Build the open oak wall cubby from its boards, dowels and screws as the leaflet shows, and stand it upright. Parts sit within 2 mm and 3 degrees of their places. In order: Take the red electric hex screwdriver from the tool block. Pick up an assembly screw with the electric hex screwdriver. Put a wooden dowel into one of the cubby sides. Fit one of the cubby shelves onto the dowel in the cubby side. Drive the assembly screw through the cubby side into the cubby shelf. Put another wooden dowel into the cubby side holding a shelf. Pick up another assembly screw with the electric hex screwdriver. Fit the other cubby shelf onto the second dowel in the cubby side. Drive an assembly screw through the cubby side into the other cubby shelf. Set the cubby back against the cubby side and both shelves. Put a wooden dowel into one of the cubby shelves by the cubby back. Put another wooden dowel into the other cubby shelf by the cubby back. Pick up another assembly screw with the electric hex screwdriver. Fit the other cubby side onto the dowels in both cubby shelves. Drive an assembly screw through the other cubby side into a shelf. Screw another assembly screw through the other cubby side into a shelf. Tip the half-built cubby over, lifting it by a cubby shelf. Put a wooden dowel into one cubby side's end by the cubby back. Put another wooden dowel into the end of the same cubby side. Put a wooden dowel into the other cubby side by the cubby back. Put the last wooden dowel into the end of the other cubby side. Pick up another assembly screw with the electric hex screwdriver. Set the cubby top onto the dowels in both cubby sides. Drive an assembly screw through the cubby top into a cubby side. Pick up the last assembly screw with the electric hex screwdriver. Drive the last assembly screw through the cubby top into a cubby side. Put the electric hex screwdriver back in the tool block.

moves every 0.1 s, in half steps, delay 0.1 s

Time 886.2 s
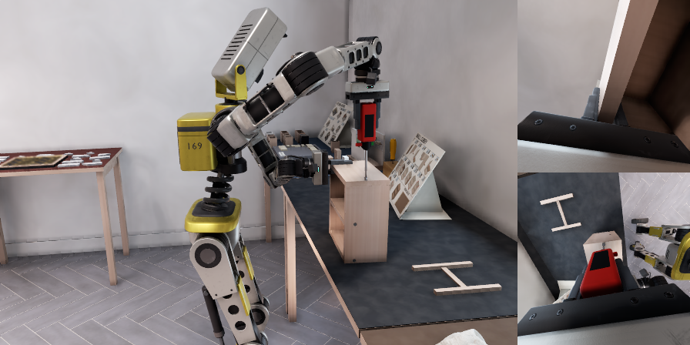C515 R570559573501600500401501485042e523517520 L571599625600500505500600500016e507623690

R503522500
hold
R501522498
R501522498
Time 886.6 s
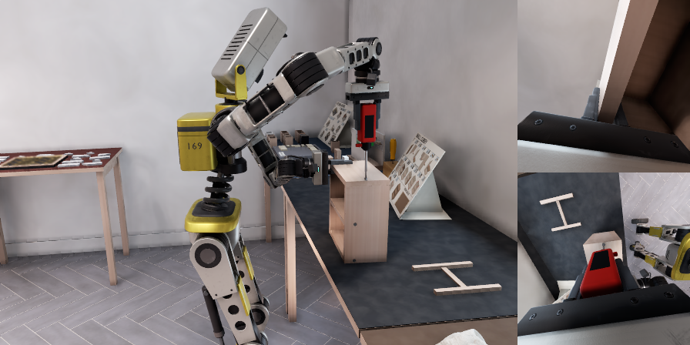C515 R571560573501600500401501485042e523518520 L571599625600500505500600500016e507623690

R503522500
R503522500
R503522500
R501522498
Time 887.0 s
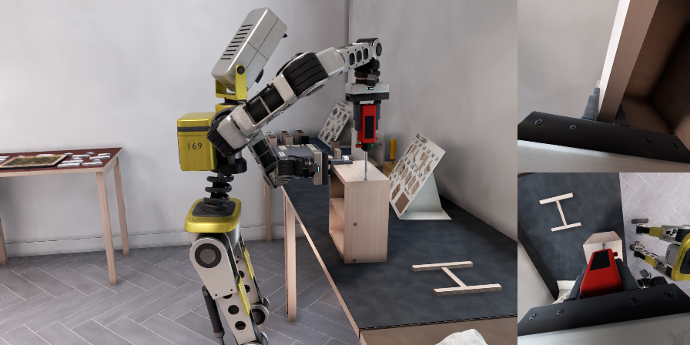C515 R571560573501600500401501485042e523518519 L571599625600500505500600500016e507623690

R501524498
hold
hold
R503522500
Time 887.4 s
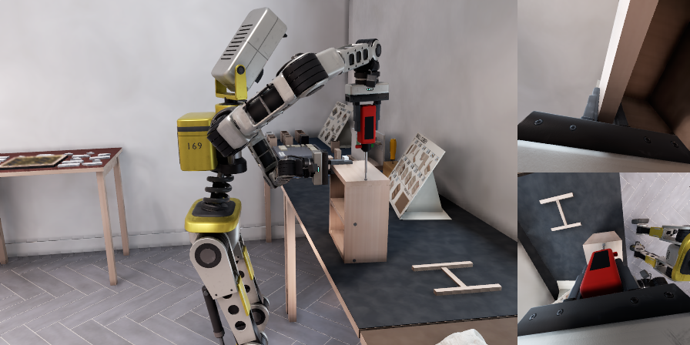C515 R570561573501600500401501485042e523518519 L571599625600500505500600500016e507623690

R503522500
R503522500
R501522498
R501522498
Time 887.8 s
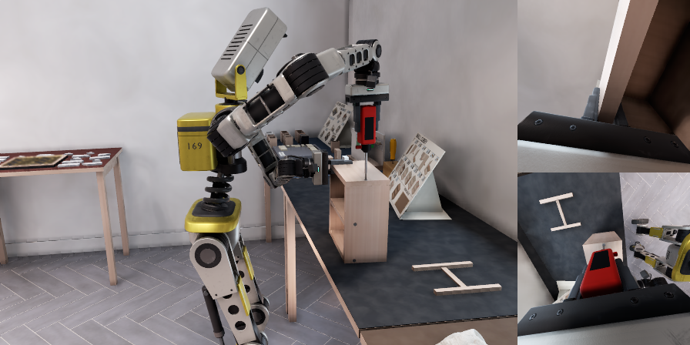C515 R570561573501600500401501485042e524518519 L571599625600500505500600500016e507623690

R501522498
R503522500
hold
hold
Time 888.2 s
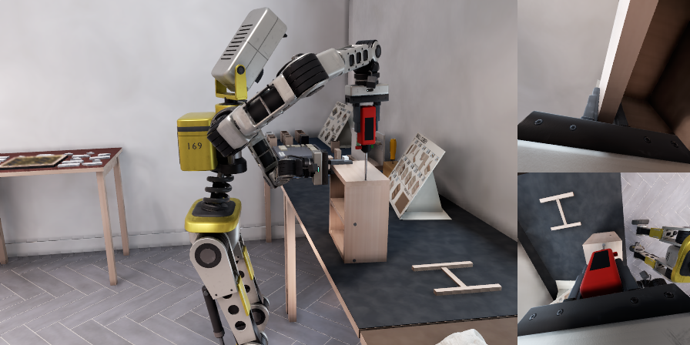C515 R570561573501600500401501483042e524518519 L571599625600500505500600500016e507623690

R501524498
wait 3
L503502500500500500500
hold
R504524498
hold
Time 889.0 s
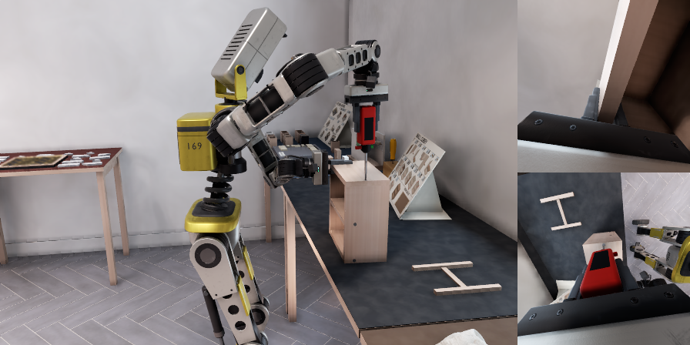C515 R570561573502600500401502483042e523518519 L571599625600500505500600500016e507623690

hold
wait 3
L503502500500500500528
hold
hold
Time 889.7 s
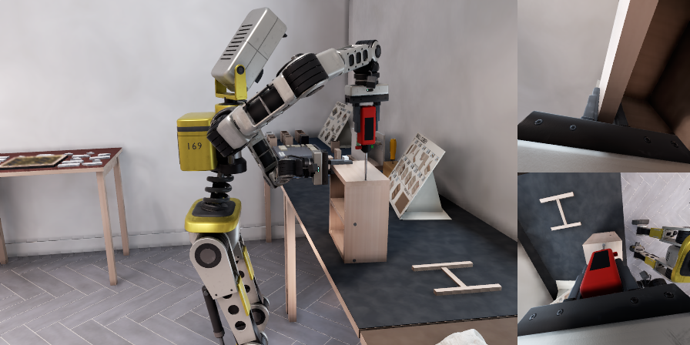C515 R570561573501600500401501483042e524518519 L571599625600500505500600500028e507623690

hold
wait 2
L497502500
L480504499
L457504498
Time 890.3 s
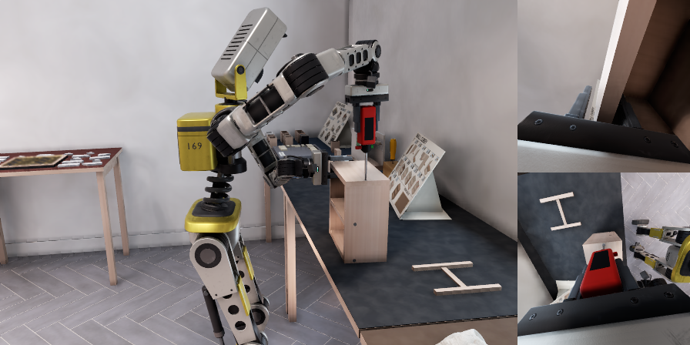C515 R570561573501600500401501483042e524518519 L569600625600500505500600500044e507623690

L436502495
L425502496
L437502496
L460502497e485508493
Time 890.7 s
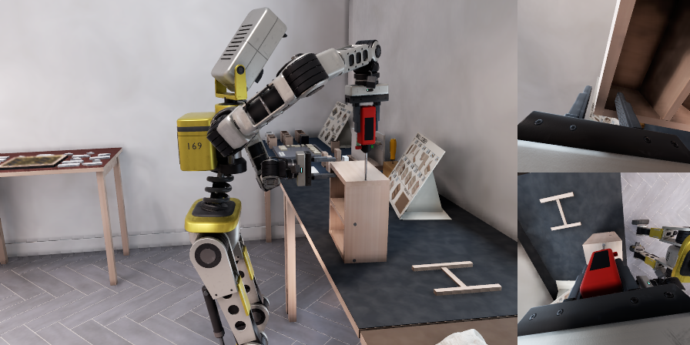C515 R570561573502600500401501483042e524518519 L555600624600500504500600500044e500626689

Le498502496
L500500500
L503500500
hold
hold
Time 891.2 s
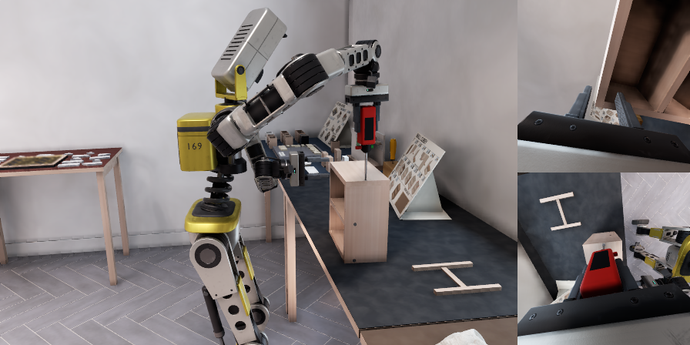C515 R570561573501600500401501483042e524518519 L551600624600500505500600500044e498627688

hold
L504504498
L507504498
hold
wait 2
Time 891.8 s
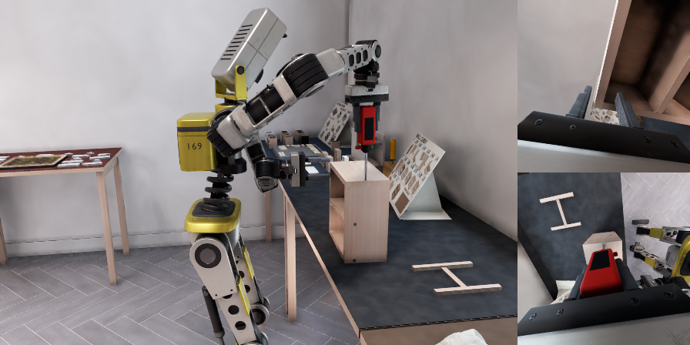C515 R570561573501600500401501483042e524518519 L552600624600500505500600500044e498627688

R500498500502506501500 L510504513
R499474502500502500500 L519506533
R499454502500502500500 L530508557
R497450503 L535510575
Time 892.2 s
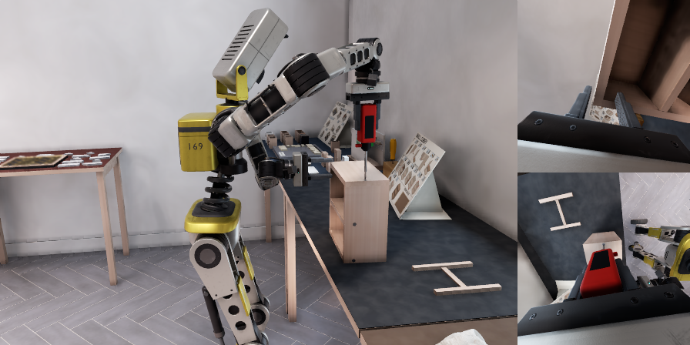C515 R571558573501600500401501484042e523518520 L555601628600500504500600500044e498626692

R499474502 L544514590e499440602
R502492501 L550514596e496430602
L551512597e490424597
L551516597502498501500
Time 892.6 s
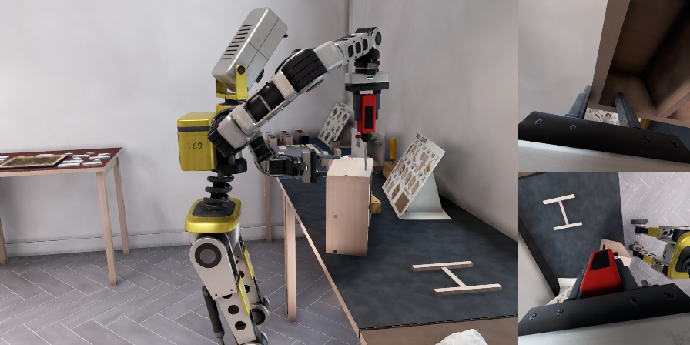C515 R570553573501600500401501484042e523515521 L564603646600500503500600499045e497614713

L557520596503498503500
L562522593505500504500
L568518572502500507500
L569506546501500508500
